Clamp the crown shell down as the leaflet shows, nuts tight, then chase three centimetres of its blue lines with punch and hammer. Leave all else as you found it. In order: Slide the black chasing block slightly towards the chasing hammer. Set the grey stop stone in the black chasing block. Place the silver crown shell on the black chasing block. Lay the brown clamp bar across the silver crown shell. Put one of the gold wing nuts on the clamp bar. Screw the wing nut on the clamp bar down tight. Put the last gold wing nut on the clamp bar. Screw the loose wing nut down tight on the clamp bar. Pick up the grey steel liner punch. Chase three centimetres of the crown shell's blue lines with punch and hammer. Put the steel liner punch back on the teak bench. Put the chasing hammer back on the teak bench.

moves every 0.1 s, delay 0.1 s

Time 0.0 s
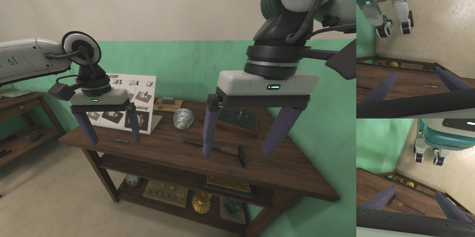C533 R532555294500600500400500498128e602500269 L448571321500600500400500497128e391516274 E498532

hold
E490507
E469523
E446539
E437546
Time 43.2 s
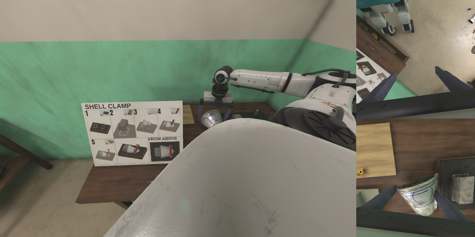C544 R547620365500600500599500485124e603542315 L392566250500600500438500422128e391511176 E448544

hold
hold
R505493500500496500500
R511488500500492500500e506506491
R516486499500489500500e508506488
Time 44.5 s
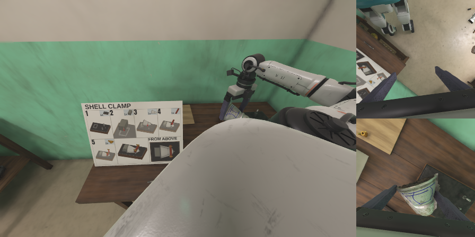C544 R573609365499600499589502546124e611545300 L392566250500600500438500422128e391511176 E448544

R534495499500477499500e505498488
R534495500500477500500e505499487
R534495499500477500500e504499489
R532497499500478499500e503497492
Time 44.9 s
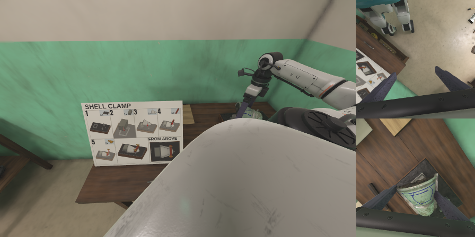C544 R588607364498600499567502574124e613545294 L392566250500600500438500422128e391511176 E448544

R529501499500481499500e502497495
R523506500500485499500e502499494
R518510500500488499500e501502496
R512514500500491500500
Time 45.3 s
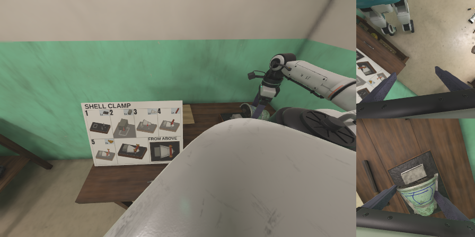C544 R600609364499600498545502589124e614544291 L392566250500600500438500422128e391510176 E448544

R507517500500495500500
R503518500
R501516500501499499500
R500512500
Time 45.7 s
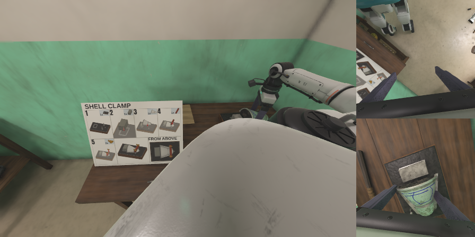C544 R603617364500600498539502592124e614545291 L392566250500600500438500422128e391510176 E448544

R500508500
R500504500
hold
hold
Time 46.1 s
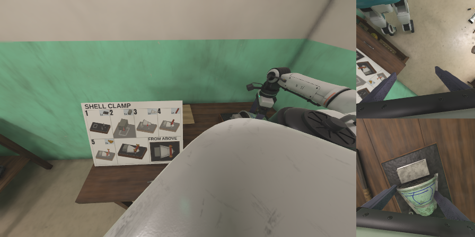C544 R603621364500600498538502592124e614546291 L392566250500600500438500422128e391510176 E448544

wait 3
R500499500
R500501500
R500503500e499505501
R500503500
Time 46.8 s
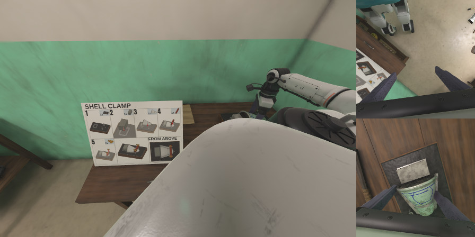C544 R603622364500600498538502592124e614546291 L392566250500600500438500422128e391511176 E448544

R500503500
R500503500
R499503500
R499503500
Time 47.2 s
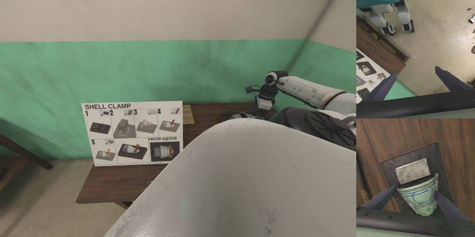C544 R603624364500600498538502592124e614548291 L392566250500600500438500422128e391511176 E448544

R498503500
R498502500
R499501500
R499500500
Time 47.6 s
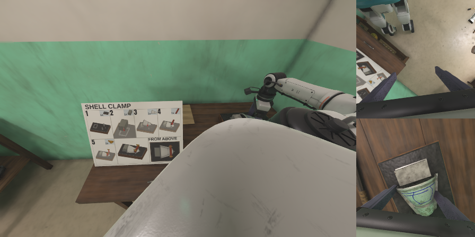C544 R603626364500600498538502592124e614548291 L392566250500600500438500422128e391511176 E448544

hold
hold
R500498500
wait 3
R500500500500500500510
hold
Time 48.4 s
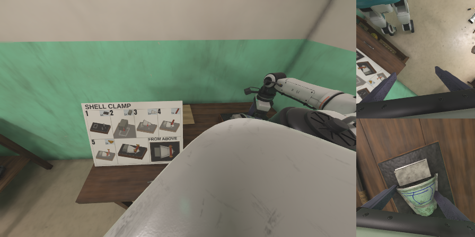C544 R603626364500600498538502592124e614548291 L392566250500600500438500422128e391511176 E448544

hold
hold
R500499500500499500500
R500497499500497500500
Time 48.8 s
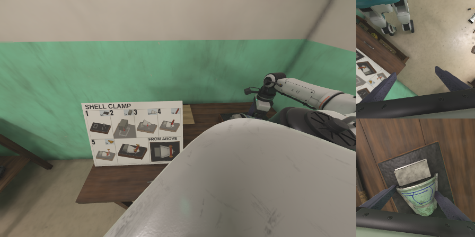C544 R603626364500600498538501592128e614548291 L392566250500600500438500422128e391511176 E448544

R499492499500496500500
R500484500500496500500
R500475500499496500500
R499468500499497500500e501493499
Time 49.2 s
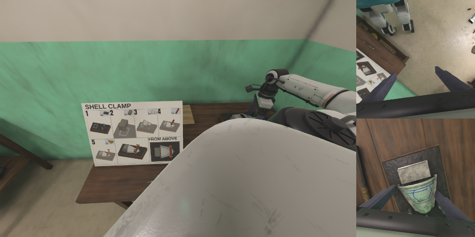C544 R603621364500600498532501595128e614547291 L392566250500600500438500422128e391511176 E448544

R496467504500496500500e499496504
R491472510500491500500
R485480517500484500460
R477489524500477500460
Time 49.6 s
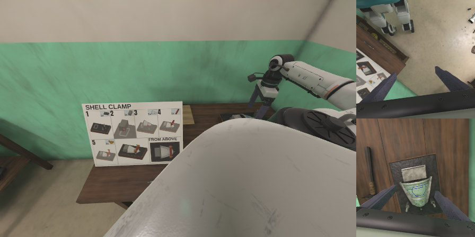C544 R600608367500600499521501598128e614544293 L392567250500600500438500422128e391511176 E448544

R472496530500472500460e486497533
R471500533500470500500e483497535
R473503530501473500460e484497529
R479504523501479500460e486497523
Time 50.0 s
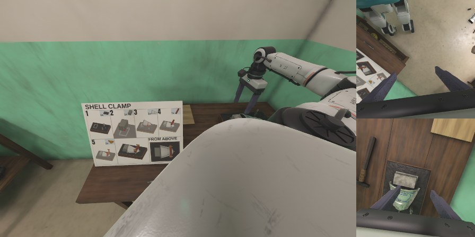C544 R588606380500600498479502598089e608541307 L392566250500600500438500422128e391511176 E448544

R486504515501486500460e490500515
R493502507501493501460e496501506
R498500502500498501480e499501501
R501500500500500500500e500500500
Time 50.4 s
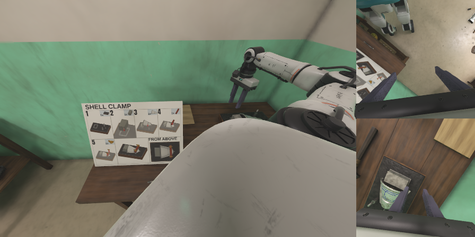C544 R583607386500600499461501592045e604541314 L392566250500600500438500422128e391511176 E448544

Re501500498
hold
hold
hold
hold
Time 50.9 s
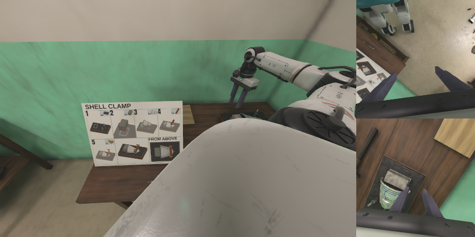C544 R583607386500600499461501592045e604541314 L392566250500600500438500422128e391511176 E448544

B500500502
B500500512
B500500526
R498499500 L499500499 B500500541
B500500553
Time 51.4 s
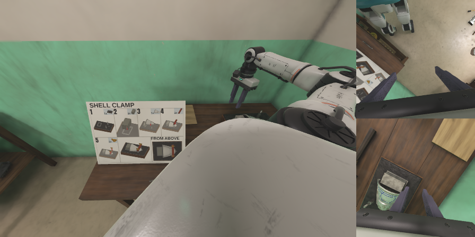C544 R583608386500600499462501592045e603541314 L392566250500600500438500422128e391511176 E448544

R498500501 B500500562
L500500499 B500500568
B500500570
B500500568
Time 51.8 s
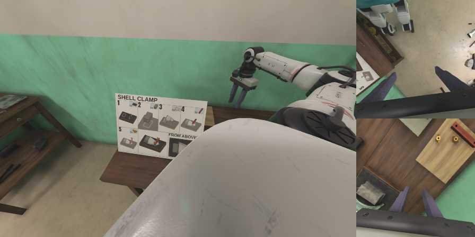C544 R582607386500600499462501592045e603541315 L392566250500600500438500422128e391511175 E448544

B500500563
B500500554
B500500543
R501500499 B500500529
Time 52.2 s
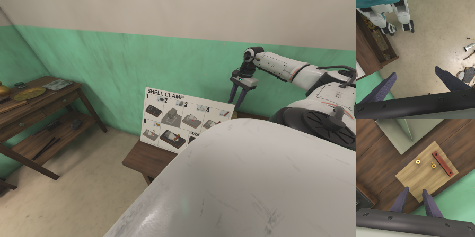C544 R582607386500600499462501592045e603541315 L392566250500600500438500422128e391511175 E448544

L501500501 B500500514
R502500500
R502500500
L500500501
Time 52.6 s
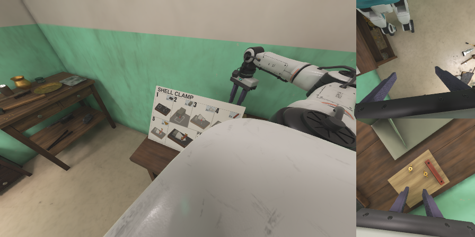C544 R583607386501600499462501592045e604541315 L392566250500600500438500422128e391511176 E448544

hold
hold
hold
R492507508500492500500
R484515517500483500500
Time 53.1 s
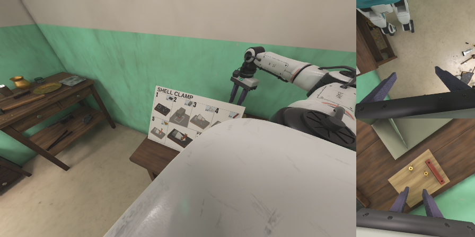C544 R583607386500600499462501592045e604541314 L392566250500600500438500422128e391511176 E448544

R477522525500475500500
R472525529501470500500
R471526530501469500500
R472525529501470500500
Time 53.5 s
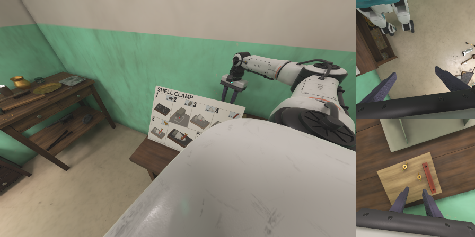C544 R573616396500600499432501573045e595539325 L392566250500600500438500422128e391511176 E448544

R476522525501474501500
R481517520501480501500
R490509512501489500500
R497503504
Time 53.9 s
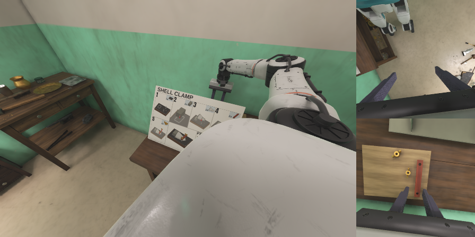C544 R563626407500600499409500541045e580539337 L392566250500600500438500422128e391511176 E448544

hold
hold
hold
R500506500
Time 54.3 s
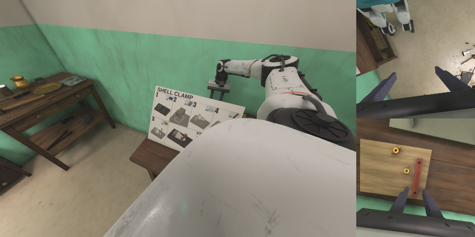C544 R562627408500600500408500539045e578539338 L392566250500600500438500422128e391511176 E448544

R500514499
R500518500
R501518500
R500515500
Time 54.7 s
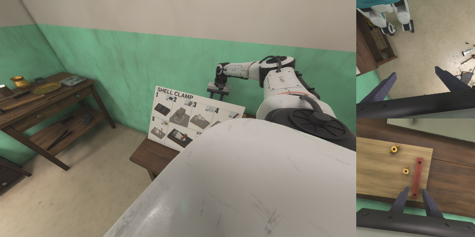C544 R562632408500600500408500539045e577540338 L392566250500600500438500422128e391511176 E448544

R500510500
R500505500
hold
hold
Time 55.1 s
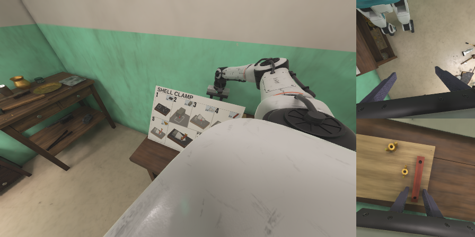C544 R562637408500600500408500539045e575541339 L392566250500600500438500422128e391511176 E448544

R500500500500500500460
R500500500500500500460
R500500500500500500460
hold
R500500500500500500469
hold
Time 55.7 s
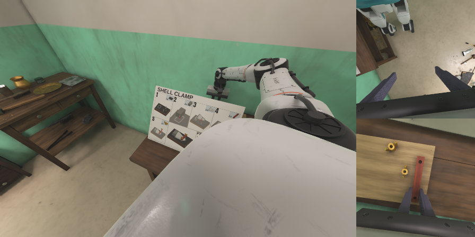C544 R562637408500600500408500539021e575541339 L392566250500600500438500422128e391511176 E448544

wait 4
R502490499500502500500
R504480496500506500500
R509475491500512500500
R514474488500519500500
